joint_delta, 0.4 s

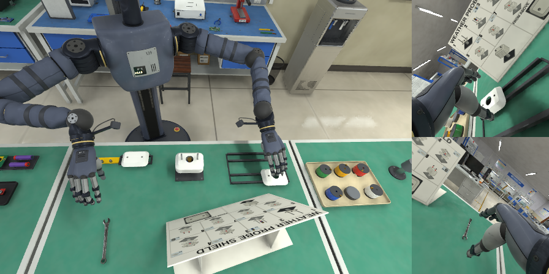R joints 74 69 -77 128 26 -73 80, 556 -293 141, 40 -5 -92, 89 -21 40, 89, tips 15 -6 125, 21 96 127, 4 100 125, -13 101 121, -28 100 105. L joints 75 57 -84 88 43 -28 28, 706 312 85, 47 8 -88, -82 41 -40, 93, tips 15 7 124, 21 -101 125, 4 -100 125, -12 -101 122, -28 -99 105. Torso joints 603. Camera 900 -137 763, -50 32 -80, 45 89 8

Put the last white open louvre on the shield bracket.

R500500500500500500500501t501500500i500505498m500499500r500499500l500500500 L510499471449543556458499t500500500m500500500r500500500l499499499
